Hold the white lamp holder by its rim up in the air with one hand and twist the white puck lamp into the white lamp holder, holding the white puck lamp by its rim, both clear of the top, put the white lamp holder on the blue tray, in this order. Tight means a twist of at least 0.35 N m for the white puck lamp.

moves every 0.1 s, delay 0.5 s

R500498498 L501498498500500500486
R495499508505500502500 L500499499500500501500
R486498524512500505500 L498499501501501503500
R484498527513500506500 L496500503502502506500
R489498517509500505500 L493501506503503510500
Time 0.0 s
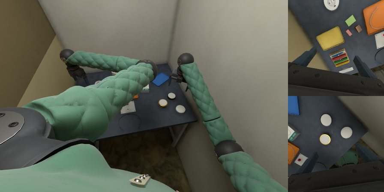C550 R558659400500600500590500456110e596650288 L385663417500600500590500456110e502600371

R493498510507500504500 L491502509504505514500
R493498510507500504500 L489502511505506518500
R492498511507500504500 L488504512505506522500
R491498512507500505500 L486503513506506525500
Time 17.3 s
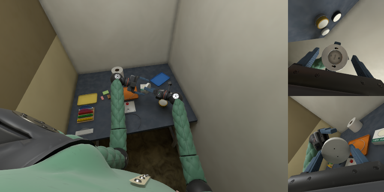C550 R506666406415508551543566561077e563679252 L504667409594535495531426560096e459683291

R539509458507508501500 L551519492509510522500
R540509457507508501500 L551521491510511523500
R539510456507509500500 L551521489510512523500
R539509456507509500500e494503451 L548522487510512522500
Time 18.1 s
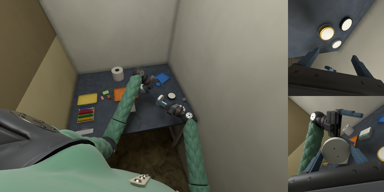C550 R531672380426500567555557561077e565686214 L535681408562577487576445535096e448678308

R534508463506507500500 L539519483512511518500
R526505471505506501500 L529516486510508514500
R520504476504505500500 L523512488508506511500
R513503484503503500500 L515508491506504507500
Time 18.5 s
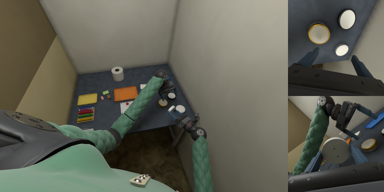C550 R548677361435493576563551559077e562686193 L555692402532595493594469512096e456673318

R507501491 L508503495504503504500
R502500496501501500500 L503501497
hold
L499499499
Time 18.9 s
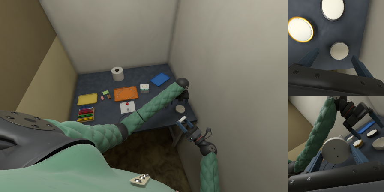C550 R561680347443487581569547556077e556684180 L570701396506600507600494495096e465670323

hold
hold
R500498499
R499498499
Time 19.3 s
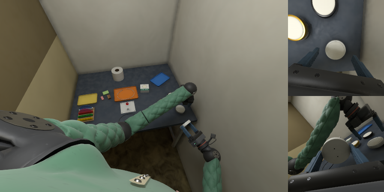C550 R565681343445485582570545555077e555684178 L574703394501599511600500491096e467669323

R499499500 L498499500
hold
hold
hold
R499498499 L499500499
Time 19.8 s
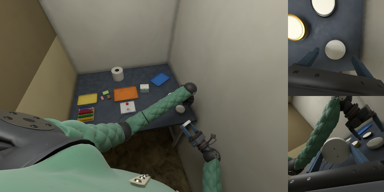C550 R565681343445485582570545555077e555684178 L574703394501599511600500491096e467669323

L499503499
L499507499
L499511499
L498515499
L499517499
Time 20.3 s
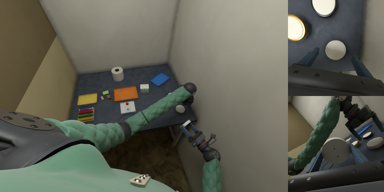C550 R565681344445485582570545555077e555684178 L574703394501599511600500491096e466670323

L499517499
L499513500
L499508500
L499504500
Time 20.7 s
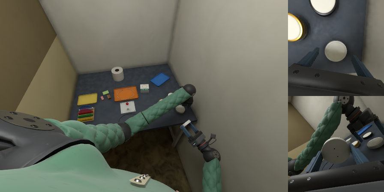C550 R565681344445485582570545555077e555684178 L573708394501599511600500491096e466670322

hold
hold
L500498499500500500464
hold
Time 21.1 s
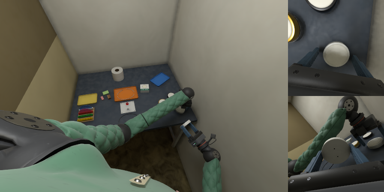C550 R565681344445485582570545555077e555684178 L573714394501599511600500491096e466671321

hold
hold
hold
hold
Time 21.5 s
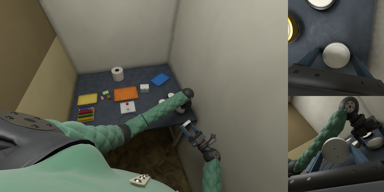C550 R565681344445485582570545555077e555684178 L573715394501599511600500491096e466671321

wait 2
R498498502 L499495500
R497498506500499501500 L499490500
R496496513500499502500 L498482500
R495495519500498503500 L496477501498500499500
R494494525501497505500 L493476504496500496500
R493492532501497506500 L489477507493500494500
